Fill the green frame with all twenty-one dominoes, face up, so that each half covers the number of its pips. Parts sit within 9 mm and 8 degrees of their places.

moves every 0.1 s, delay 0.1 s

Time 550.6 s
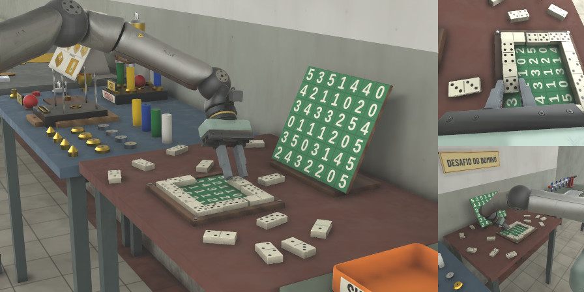C516 R509613577521576438413486453027e419531584

R500500500500500500508
hold
R500500500
R500495500
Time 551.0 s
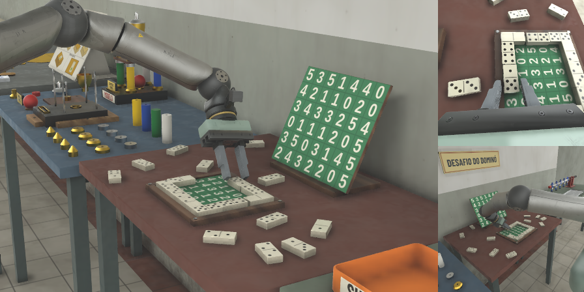C516 R509613576521576438413486453035e419532584

R500488500
R497486507502495501505
R490489518505484503500
R482493532508472505500
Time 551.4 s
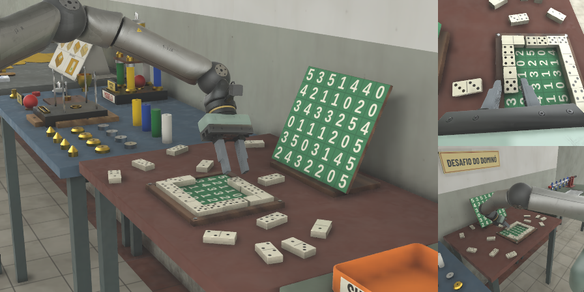C516 R509609578522577440414486450039e418528584

R476495544510463508500
R473497551511457511500
R471498553510455514500
R472500552507455515500
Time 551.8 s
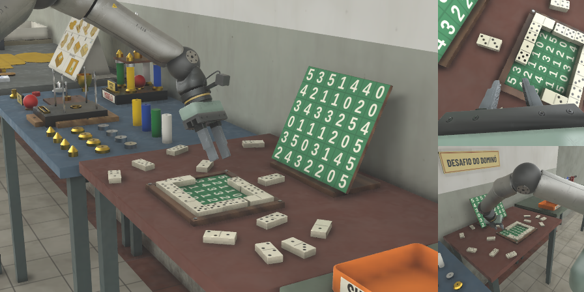C516 R499607595537587468453488412040e407509582

R472502552505455515500
R472503552503456516500
R472504553500456517500
R474506551498458516500
